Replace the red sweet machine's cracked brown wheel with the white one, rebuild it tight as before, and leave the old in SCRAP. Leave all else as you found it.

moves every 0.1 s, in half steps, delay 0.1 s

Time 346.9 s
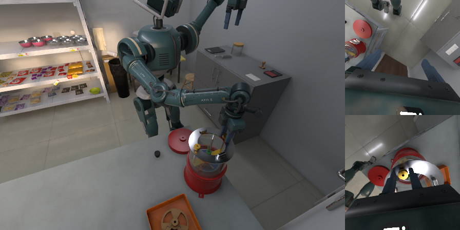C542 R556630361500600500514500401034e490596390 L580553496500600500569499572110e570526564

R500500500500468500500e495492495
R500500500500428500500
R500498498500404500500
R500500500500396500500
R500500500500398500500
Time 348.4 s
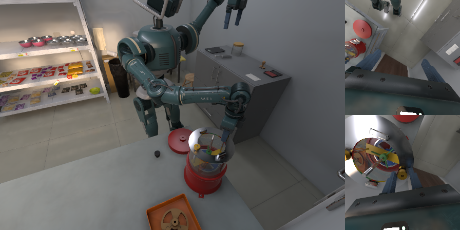C542 R556629361500600499546501589034e487590387 L580553495500600500569499572110e570526564

R500500500500396502500
R502500500500396500500e497486496
R500500500500396500500
R500500500500398500500
R500500500500398500500
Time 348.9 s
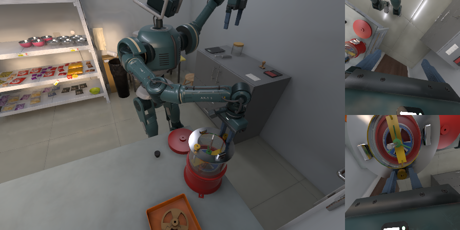C542 R556630361500600500452500588034e487588387 L580553495500600500569499572110e570526564

R500500500500398500500
R500500500500396500500
R500500500500396500500
R500500500500396500500
R500500500500398500500
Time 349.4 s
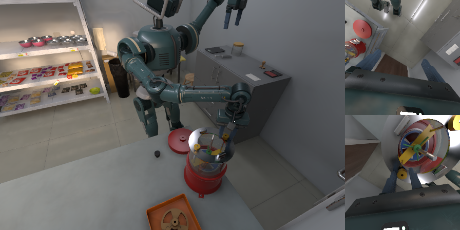C542 R556630361500600500400500509034e487587386 L580553495500600500569499572110e570526564

R500500498500398500500e500490498
R500500498498398500500
R500498500498398500500
R500500502500428500500
R500500500500470500500
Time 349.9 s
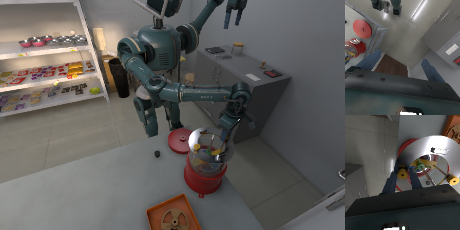C542 R556629361500600499434499425034e486586386 L580553495500600500569499572110e570526564

R500500500500494500500
R500500500500500500467
hold
hold
hold
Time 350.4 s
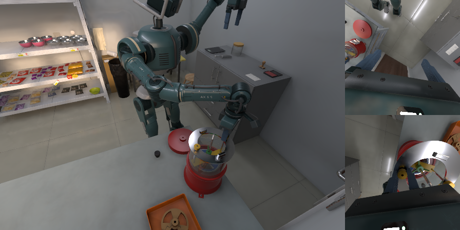C542 R556629361500600499439499420024e486586386 L580553495500600500569499572110e570526564

hold
R500500502502530500500
R500500502502574500500
R500500502500598500500
R500500500500602500500e498498500
R500500500500602498500
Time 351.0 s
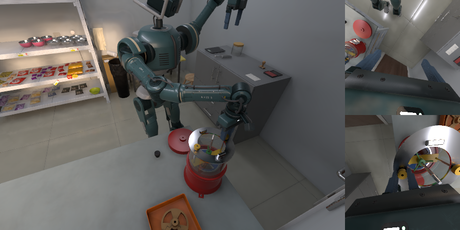C542 R556629361500600499410499456024e487587386 L580553495500600500569499572110e570526564

R500500500500604498500
R500500500500604498500
R500500500500604498500
R500500500500604498500
R500500500500602498500
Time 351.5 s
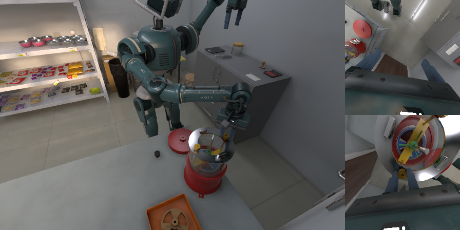C542 R556629361500600499413500550024e487588387 L580553495500600500569499572110e570526564

R498500500500604500500
R498500500500604500500e496502501
R498500502500604500500
R498500502500604500500
R498500502500602500500
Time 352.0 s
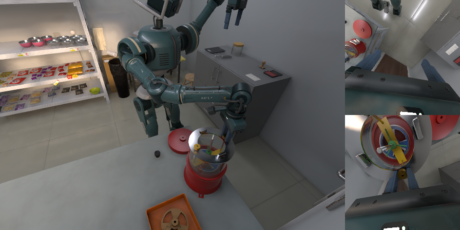C542 R556630361500600500493500600024e487589387 L580553495500600500569499572110e570526564

R498500502500602500500
R498500502500604498500
R498500502500604498500e498506498
R498500502502602500500
R499500504502602500500
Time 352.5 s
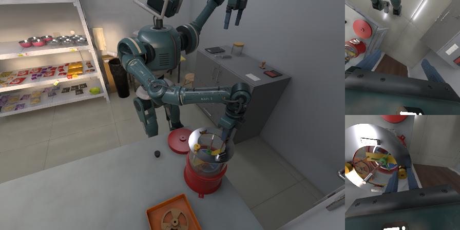C542 R556630361500600499579501561024e488591388 L580553495500600500569499572110e570526564

R499500504502604500500
R499500504502602500500
R501500504500602500500e500504502
R501500504500604498500
R501500504500604498500
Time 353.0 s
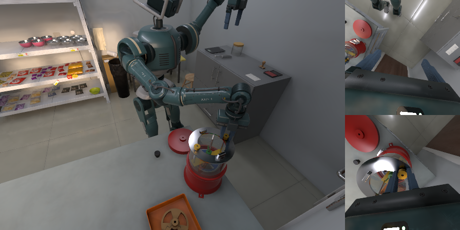C542 R556630361499600499595500468023e489592389 L580553495500600500569499572110e570526564

R501500504500604500500
R501500504500602498500
R501500504500600498500
R501500504500572500500
R500500502500530500500
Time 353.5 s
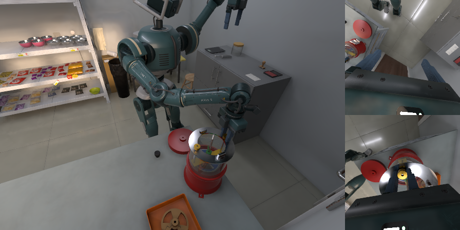C542 R556630361500600499526499404023e490595390 L580553495500600500569499572110e570526564

hold
hold
R500500502500498500510
hold
hold
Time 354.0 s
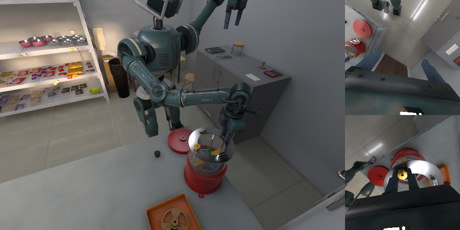C542 R556630361500600500513500401028e490596390 L580553495500600500569499572110e570526564

hold
R502500500500486500500
R502500500500448500500e495490497
R500500500500414500500
R498500500500400500500
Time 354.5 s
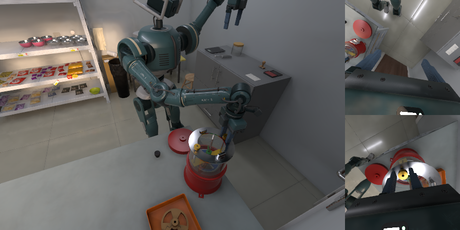C542 R556630361500600500531500405033e490595390 L580553495500600500569499572110e570526564

R500500500500396500500
R500500500500396500500
R500500500500398500500
R500500500500398500500
R500500500500396500500e495486493
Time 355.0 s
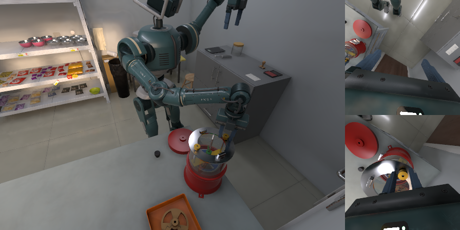C542 R556630361500600499596500472033e488593389 L580553495500600500569499572110e570526564

R500500500500396500500
R500498500500398500500
R500500500500398500500
R500500498500396502500
R500500500500396502500
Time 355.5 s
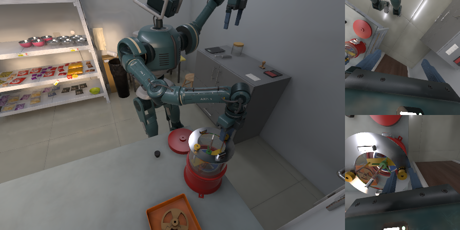C542 R556630361500600500577500564033e487591387 L580553495500600500569499572110e570526564

R500500502500398500500
R500500500500396500500
R500500498500396500500e495488497
R500500500500396500500
R500500500500398500500
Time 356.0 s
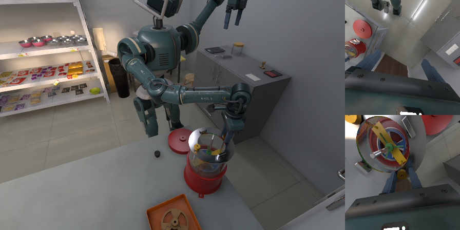C542 R556630361500600500489500599033e487589387 L580553495500600500569499572110e570526564

R500500500500396500500
R500500500500396500500
R500500500500398500500
R500500500500398500500
R500500500500396500500
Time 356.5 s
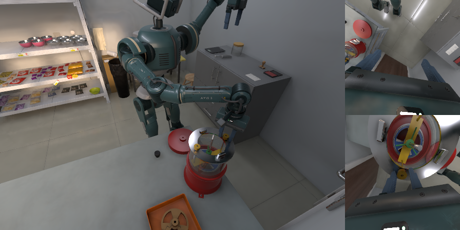C542 R556630361500600500412500547033e487588387 L580553495500600500569499572110e570526564

R500500500498410500500e497490496
R500500500500448500500
hold
R500500500
R500500500500502500467
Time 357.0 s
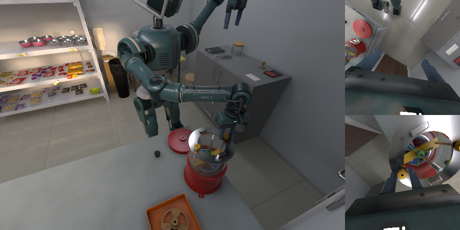C542 R556630361500600500401500486033e487586386 L580553495500600500569499572110e570526564

hold
hold
hold
R500500500500512500500
R500500500500548500500
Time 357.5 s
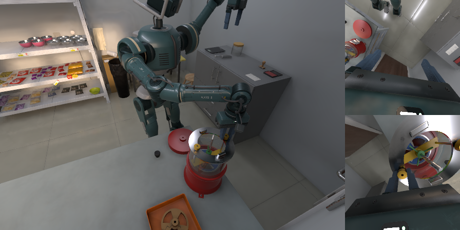C542 R556630361500600500401500487023e487586386 L580553495500600500569499572110e570526564

R500500500500580500500
R500500500500594498500
R500500500500596498500
R500500500500596500500
R498500500500596500500
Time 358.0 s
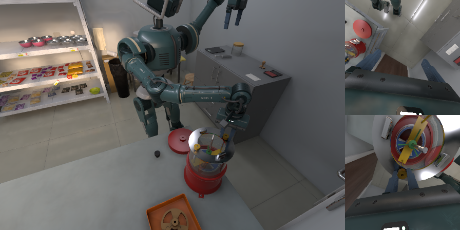C542 R556630361500600500415500553023e487588387 L580553495500600500569499572110e570526564

R498500500500596500500e498500498
R498500500500596500500
R498500500500596500500
R498500502500596500500
R498500502500598500500
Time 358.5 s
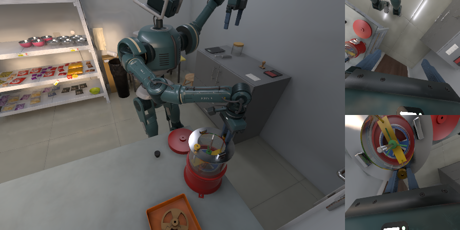C542 R556630361500600500490500600023e487589387 L580553495500600500569499572110e570526564

R498500502500590500500
R498500502500572500500
R498500502500558500500
R499500504500552500500
R499500504500550500500e498498498
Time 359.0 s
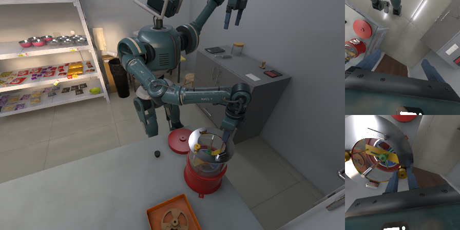C542 R556630361500600499562501579023e488591388 L580553495500600500569499572110e570526564

R499500504502548500500
R499500504502550500500
R499500504502550500500
R499500504502548500500
R499500504502550500500
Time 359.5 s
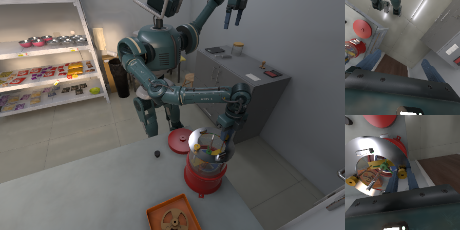C542 R556630361500600499591500541023e488591388 L580553495500600500569499572110e570526564

R499500504502550500500
R499500504502550500500
R501500504502550500500
R501500504500550500500
R500500500500480500500
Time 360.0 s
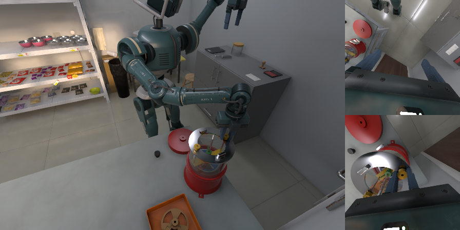C542 R556630361500600499600500495023e489592388 L580553495500600500569499572110e570526564

R500500500500460500500
hold
hold
hold
R500500500500500500515
hold
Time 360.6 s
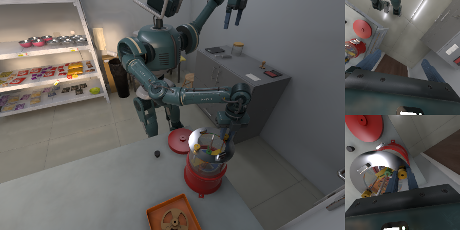C542 R556630361500600499600500504023e488592388 L580553495500600500569499572110e570526564

hold
hold
R500484500
R500460500
R500432502500498500520
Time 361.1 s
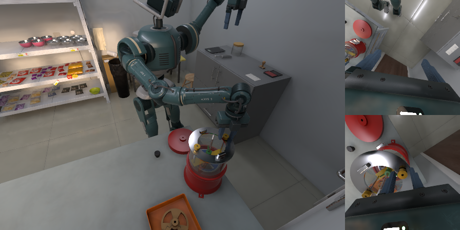C542 R556629361500600499600500504038e489592388 L580553495500600500569499572110e570526564

R498410502500492500500
R493412507500482500500
R486430516500472500500e489458492 Le500500500
R478462528500468500500e464474477
R464498540500470500500e448502466
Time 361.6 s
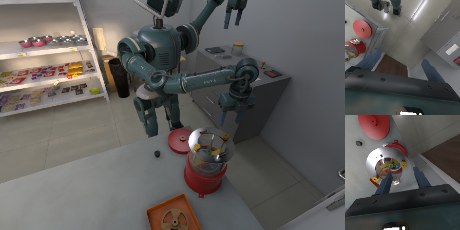C542 R555608363500600499599500517058e489580388 L580553496500600500569499572110e570526564

R454526554500462502500e431516462
R449546563500448502500e422512464
R447558565502442502500e424508469
R445566565502444502500e432508476
R449572561502448502500e441516483
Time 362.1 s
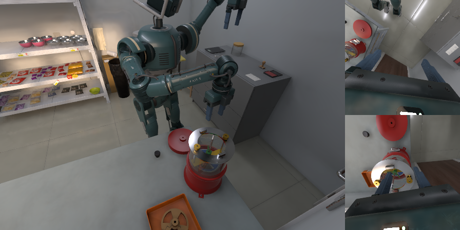C542 R542615377500600498583501556058e471582378 L580553495500600500569499572110e570526564

R454578556502448500500e452532489
R459584551502444500500e461540494
R464584544502444502500e467538497
R468588539502446502500e474536500
R470592539502446500500
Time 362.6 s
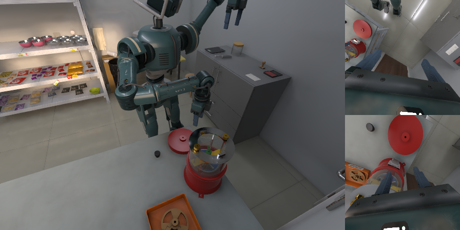C542 R530636392499600499544501590058e458589376 L580553495500600500569499572110e570526564

R469590537500446500500
R469590535500448500500
R471590535500448500500
R471592535500448500500
R475580532500454500500
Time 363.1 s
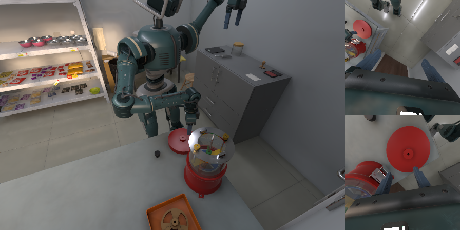C542 R521662402499600499494501600058e452600377 L580553495500600500569499572110e570526564

R480562525500464500500
R486540516502476500500
R495516507
hold
R500500500
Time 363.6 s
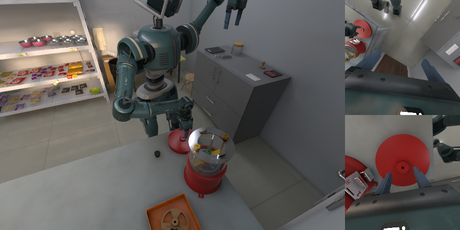C542 R516676408500600500465500594058e450606378 L580553495500600500569499572110e570526564

hold
R500510500
R500528500
R500540500
R500542500
R500536500
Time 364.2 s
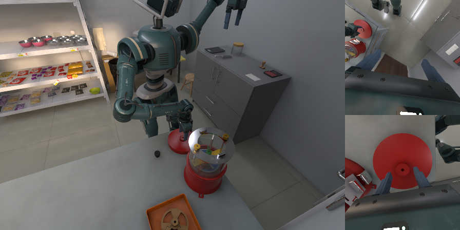C542 R517681408499600500466500594058e450608379 L580553495500600500569499572110e570526564

R500526500
R500516500
hold
hold
R500498500500500500460
